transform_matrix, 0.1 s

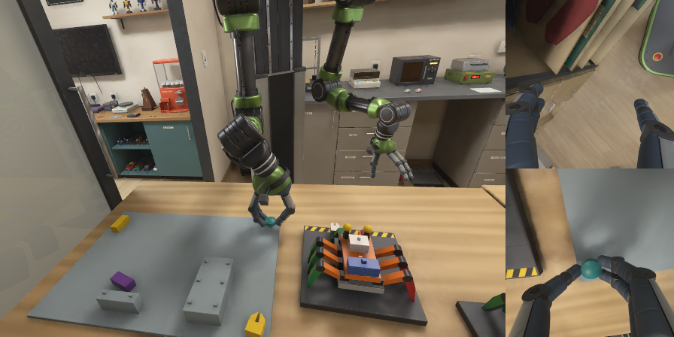R 407 -329 888, -3 -5 -100, -61 -79 5, 21, tips 0 -19 145, 12 19 147, -12 19 147. L 330 221 798, 42 0 -91, -91 0 -42, 126, tips 0 75 145, 12 -74 147, -12 -74 147. Base. Camera 841 -559 1312, -80 35 -48, 44 89 -8
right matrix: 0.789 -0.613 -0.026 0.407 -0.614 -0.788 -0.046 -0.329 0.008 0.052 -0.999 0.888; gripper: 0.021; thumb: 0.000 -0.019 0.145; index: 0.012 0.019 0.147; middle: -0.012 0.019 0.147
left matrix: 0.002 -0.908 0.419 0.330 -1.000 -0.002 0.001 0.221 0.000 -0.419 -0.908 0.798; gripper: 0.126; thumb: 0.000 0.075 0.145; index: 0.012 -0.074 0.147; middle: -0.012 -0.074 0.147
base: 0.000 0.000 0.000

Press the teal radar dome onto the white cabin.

right matrix: 0.789 -0.614 -0.026 0.407 -0.615 -0.787 -0.046 -0.330 0.007 0.052 -0.999 0.900; gripper: 0.006; thumb: 0.000 -0.010 0.142; index: 0.012 0.012 0.144; middle: -0.012 0.012 0.144
left matrix: 0.002 -0.908 0.418 0.330 -1.000 -0.002 0.000 0.221 0.001 -0.418 -0.908 0.798
